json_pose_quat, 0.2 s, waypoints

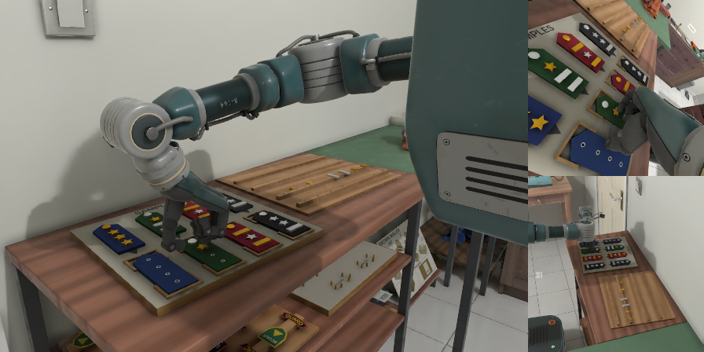R 450 101 878, 0 12 -99, 2 -99 -12, 17, tips 17 24 107, 17 69 108, 7 44 74, -10 40 65, -21 39 59. Base. Camera -37 399 1175, 70 -65 -30, -68 -73 -1
{"arm": {"position": [0.450, 0.101, 0.878], "rotation": [0.059, -0.998, -0.010, 0.001], "gripper": 0.017, "thumb": [0.017, 0.024, 0.107], "index": [0.017, 0.069, 0.108], "middle": [0.007, 0.044, 0.074], "ring": [-0.010, 0.040, 0.065], "little": [-0.021, 0.039, 0.059]}, "base": [0.000, 0.000, 0.000]}

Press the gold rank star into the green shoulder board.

{"arm": {"position": [0.450, 0.104, 0.864], "rotation": [0.069, -0.998, -0.010, 0.000], "ring": [-0.010, 0.041, 0.065]}}
